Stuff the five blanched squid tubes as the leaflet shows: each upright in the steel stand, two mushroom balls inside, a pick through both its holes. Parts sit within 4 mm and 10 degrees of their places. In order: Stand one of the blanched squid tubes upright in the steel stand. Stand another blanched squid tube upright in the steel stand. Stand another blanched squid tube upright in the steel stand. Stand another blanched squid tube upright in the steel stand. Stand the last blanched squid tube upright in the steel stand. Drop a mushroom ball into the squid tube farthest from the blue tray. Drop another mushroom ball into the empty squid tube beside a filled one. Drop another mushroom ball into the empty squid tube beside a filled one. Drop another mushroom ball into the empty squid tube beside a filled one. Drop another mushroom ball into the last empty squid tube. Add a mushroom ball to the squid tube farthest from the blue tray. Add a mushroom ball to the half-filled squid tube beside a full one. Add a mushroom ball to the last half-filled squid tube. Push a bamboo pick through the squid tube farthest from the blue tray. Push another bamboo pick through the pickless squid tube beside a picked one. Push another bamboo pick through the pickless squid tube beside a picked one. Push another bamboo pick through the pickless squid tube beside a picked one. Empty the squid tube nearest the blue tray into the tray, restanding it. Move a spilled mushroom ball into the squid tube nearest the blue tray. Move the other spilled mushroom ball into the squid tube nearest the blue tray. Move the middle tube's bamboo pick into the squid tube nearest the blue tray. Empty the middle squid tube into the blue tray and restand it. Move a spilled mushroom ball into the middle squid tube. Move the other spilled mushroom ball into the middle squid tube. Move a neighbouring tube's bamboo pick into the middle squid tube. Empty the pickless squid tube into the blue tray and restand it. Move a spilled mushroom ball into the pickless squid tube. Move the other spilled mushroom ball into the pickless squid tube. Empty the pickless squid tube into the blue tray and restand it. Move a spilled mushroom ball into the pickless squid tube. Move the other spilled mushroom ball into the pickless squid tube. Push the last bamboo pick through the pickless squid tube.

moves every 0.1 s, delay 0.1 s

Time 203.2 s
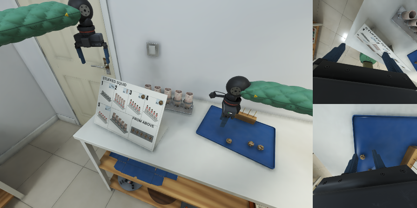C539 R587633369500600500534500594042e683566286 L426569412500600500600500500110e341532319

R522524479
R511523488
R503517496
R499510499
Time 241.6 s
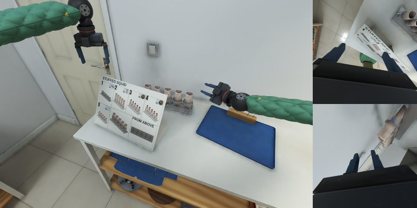C539 R572610419449515584447571454036e684564285 L426569412500600500600500500110e341532319

R545512492490526524500e504501491
R542513490491524522500e502501494
R542514487492524520500e502501494
R539514485494523518500e502501495
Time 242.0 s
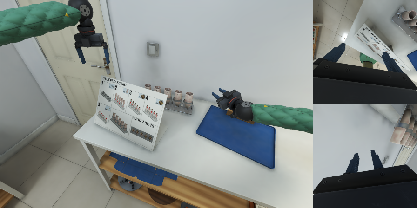C539 R588614417474515595415544470036e687564278 L426569413500600500600500500110e341532319

R536514484495521515500e501501497
R532513483495519513500e501501497
R528511483496517512500e501502497
R525511483497515510500e500501499
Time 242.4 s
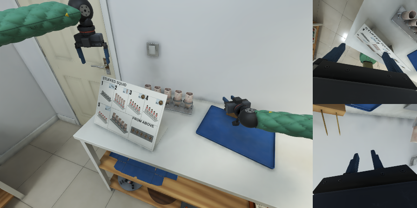C539 R607622410503522597401516500036e689564273 L426569413500600500600500500110e341532319

R521509485498513508500
R517506487498511506500
R512505489499509505500
R508503492499506503500
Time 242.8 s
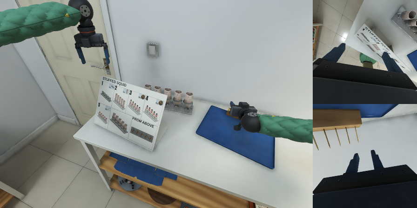C539 R616626405518526595402504517036e690564269 L426569413500600500600500500110e341532319

R504501495500503502500
R502499497
hold
R499498499
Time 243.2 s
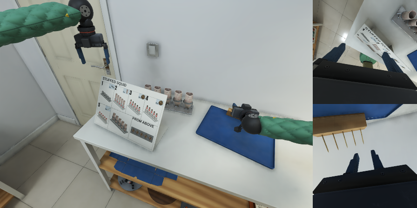C539 R619628402523528593403500524036e690565268 L426569413500600500600500500110e341532319

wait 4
R498498499
hold
hold
hold
